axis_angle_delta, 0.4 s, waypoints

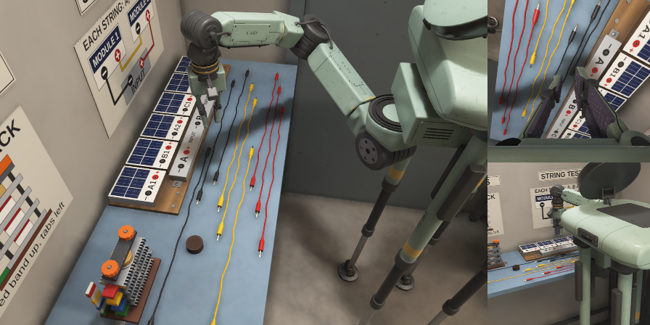R 678 -31 174, -1 0 -100, 93 37 -1, 20. Camera 499 699 806, 8 -67 -74, -99 -12 -1

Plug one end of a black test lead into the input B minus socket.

position: 2.5 -2.6 -9.0; rotation: 0.00 -0.03 -1.00 20.7
